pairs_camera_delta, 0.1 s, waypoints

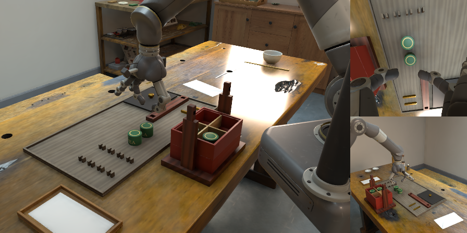R -86 -33 1019, -5 87 48, -70 -38 61, 43, tips 0 -34 158, 30 125 157, 0 32 161, -30 124 157. Base. Camera 567, 4 -88 -47

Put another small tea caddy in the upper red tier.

position x=-8 y=+35 z=+24 rotation rx=+0.4 ry=+2.4 rz=+1.9 grip=-1 thumb thumb_x=+0 thumb_y=+0 thumb_z=+0 index index_x=+0 index_y=+1 index_z=+0 middle middle_x=+0 middle_y=+0 middle_z=+0 ring ring_x=+0 ring_y=+0 ring_z=+0 | base forward=+0 left=+0 turn_left=+0.1
